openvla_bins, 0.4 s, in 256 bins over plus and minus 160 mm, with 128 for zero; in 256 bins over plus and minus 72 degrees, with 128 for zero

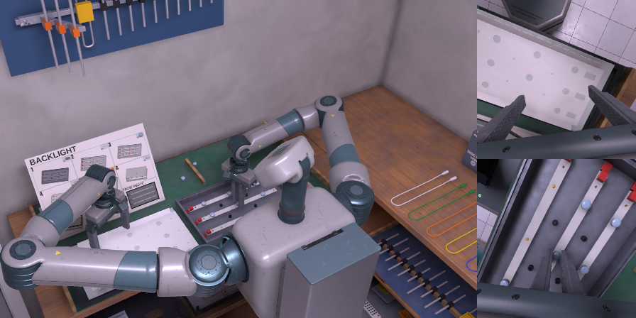R 0 159 1929, -2 77 64, -78 -41 47, 16. L -402 254 1657, -2 77 64, -48 55 -68, 128. Base. Camera 1393, 2 -77 -64

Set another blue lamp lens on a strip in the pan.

128 129 128 128 128 128 62 128 128 128 128 128 128 255 128 128 128
